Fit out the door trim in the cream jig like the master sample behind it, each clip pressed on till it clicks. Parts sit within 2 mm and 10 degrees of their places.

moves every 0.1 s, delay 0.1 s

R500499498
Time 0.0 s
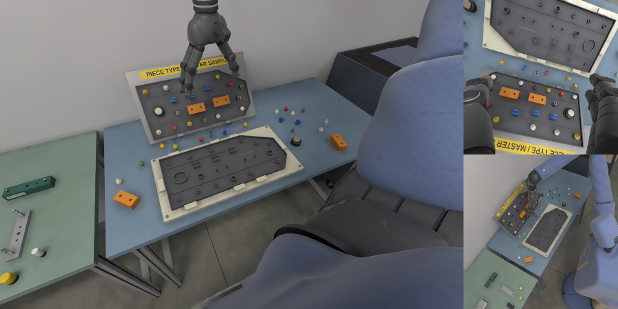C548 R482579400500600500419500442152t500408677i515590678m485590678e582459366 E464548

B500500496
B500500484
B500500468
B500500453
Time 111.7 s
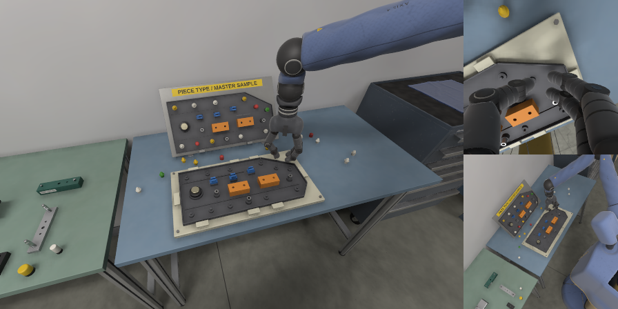C543 R549633397508600496596491473019t500478676i515520678m485520678e625501346 E498543

R536498542e508506498
R535498542502500500500e506506499
R536498543
R536498542
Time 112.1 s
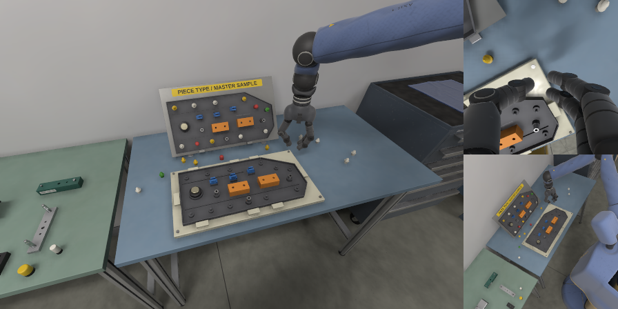C543 R564633415507600496596492473019t500478676i515520678m485520678e627503345 E498543

R536498542
R535498541
R534498541502499500500
R533498539e498519510
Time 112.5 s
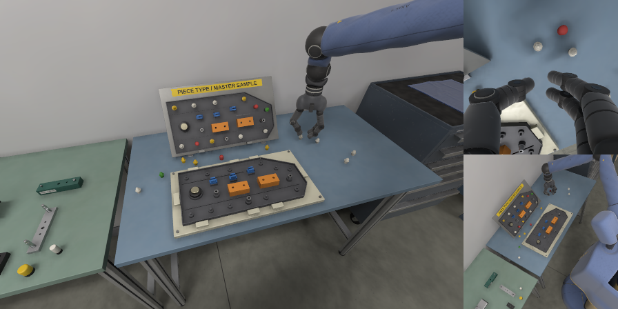C543 R577633431507600496596492473019t500478676i515520678m485520678e626505346 E498543

R530500535e497522511
R526505529
R517512521
R509516512
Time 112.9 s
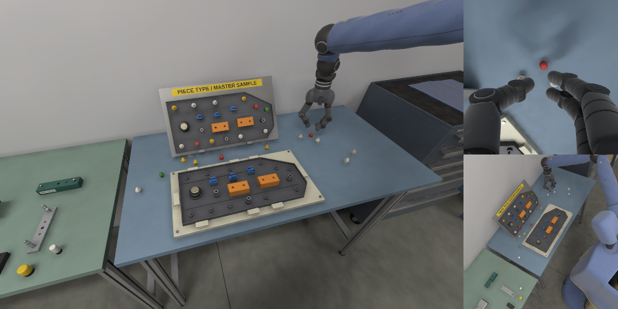C543 R590635445507600497596493474019t500478676i515520678m485520678e625511350 E498543

R503515505
R501510501501500500500
hold
R499500499
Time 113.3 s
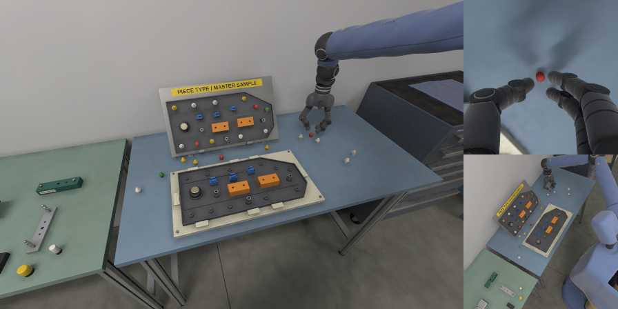C543 R592641447507600498596493474019t500478676i515520678m485520678e624515352 E498543

hold
hold
R498503499
R497509499
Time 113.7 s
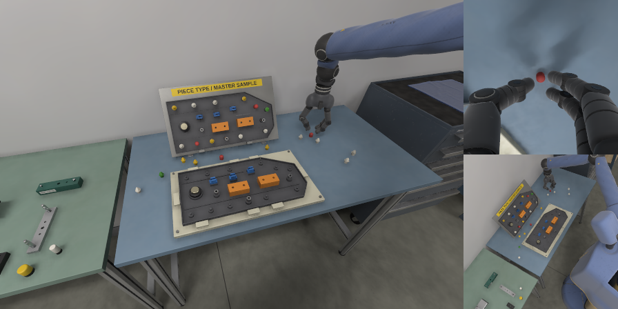C543 R592642447507600498596493474019t500478676i515520678m485520678e624516352 E498543

R498514499e501518505
R499515499t500504500i500495500m500496500e505524504
R500512498m500495500e504521504
R499507498t500505500i500494500
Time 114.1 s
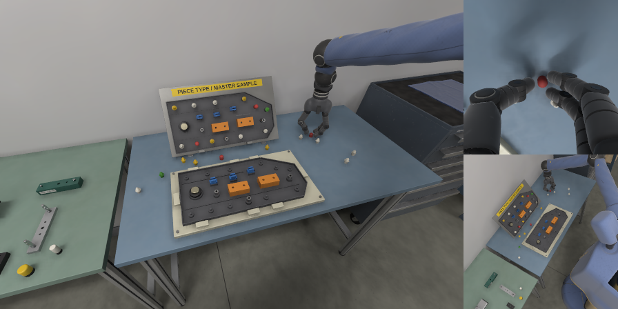C543 R591648447507600498596493474014t500481676i515517678m485517678e626522353 E498543

R498502499t500505500i500494500m500495500
Rt500504500i500494500m500495500
Rt500499500i500498500m500495500
Rt500502499i500498499m500499499
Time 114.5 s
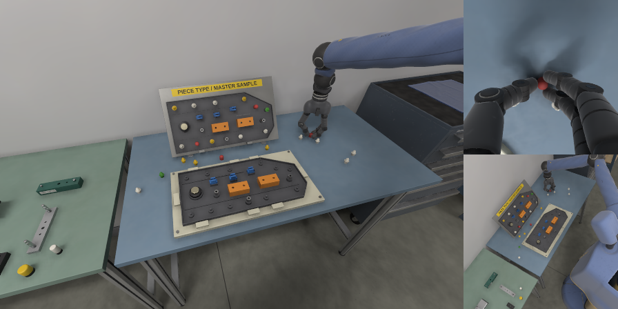C543 R591649447507600498596493474007t500484677i515513679m485514679e626523353 E498543

Rt500505498i500496498m500498498
R499499499
R499496499m500497499
R500493499
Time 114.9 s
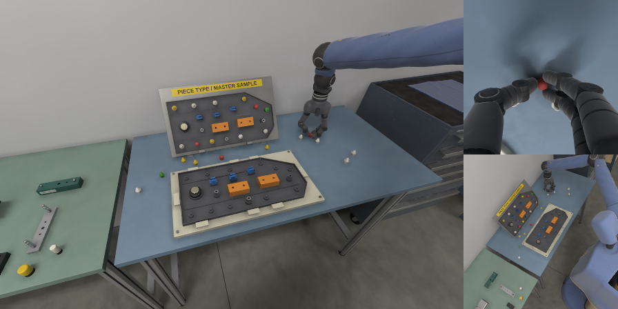C543 R591649447507600498596493474006t500484676i515512678m485514678e626523353 E498543

R499486499
R499481498i500496498
R499481498
R499485499
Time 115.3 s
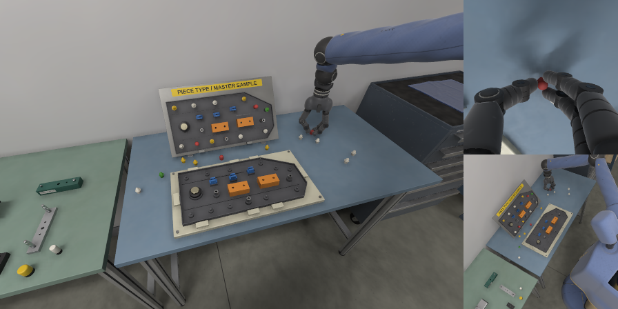C543 R591643447507600498596493474006t500484676i515512678m485513678e626520352 E498543

R499492499
hold
R499498499
hold
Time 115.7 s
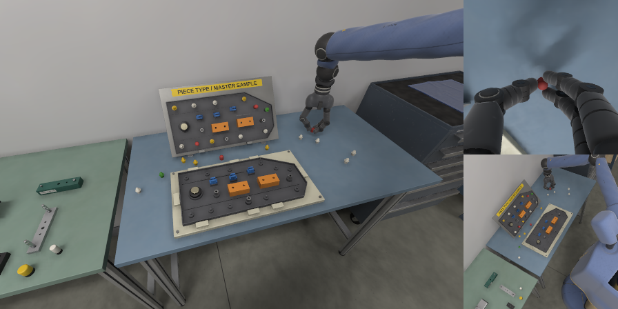C543 R591641447507600498596493474006t500484676i515512678m485513678e626519352 E498543

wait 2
R498492498500502500500
R497484497501505500500
R491475492501507500500
R484471484500508500500
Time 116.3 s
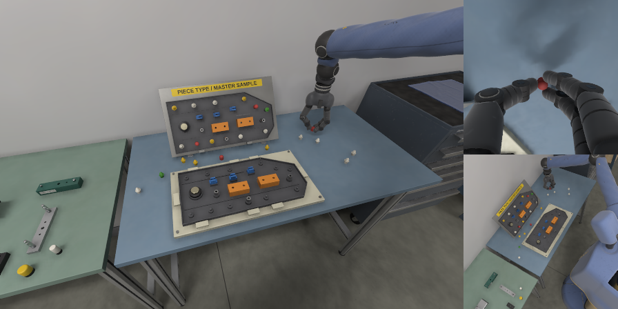C543 R591637446507600498595493469006t500484676i515512678m485513678e627517350 E498543

R474478476500508500500
R467489470499509500500e504495495
R462496465499509501500e503498497
R459498461499509501500
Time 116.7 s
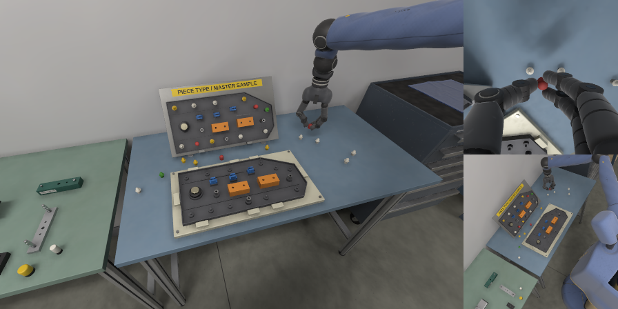C543 R579630437506600498590494458006t500484676i515512678m485513678e630513347 E498543

R457499460499509500500e499494498
R456499460499509500500e493487500
R456499460499509501500e493490501
R456499459499509501500
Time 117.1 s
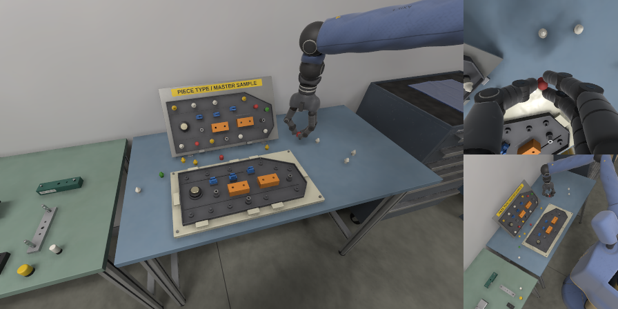C543 R564630422506600498585494448006t500484676i515512678m485513678e629509346 E498543

R457499460499509501500
R458499460499509501500
R457499459499509501500
R456499459499509500500e487501509
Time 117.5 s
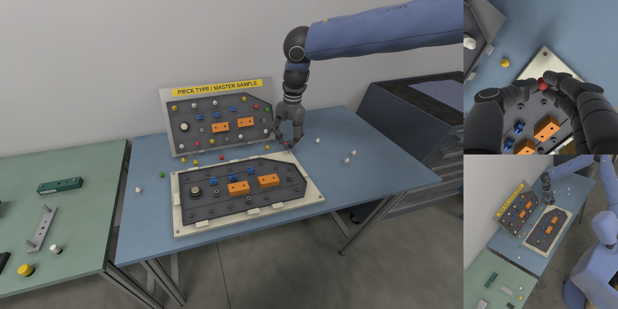C543 R547630406505600497578495437006t500484676i515512678m485513678e627508348 E498543

R455500460499509500500e479490509
R456499461499509501500e475483507
R457499460499509501500e477488508
R458499460499509501500
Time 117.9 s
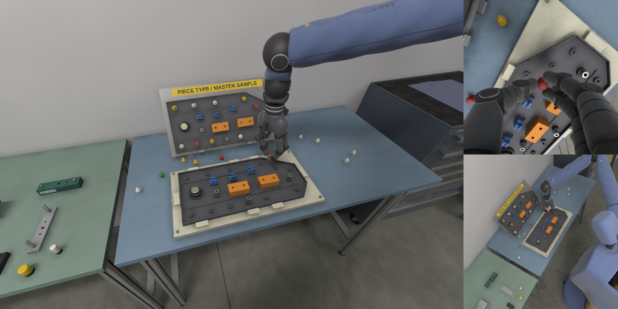C543 R527630388504600497567495426006t500484676i515512678m485513678e616503352 E498543

R457499460499509501500
R457499461499509500500
R457499461499509500500e470501514
R457500460499509500500e469502514
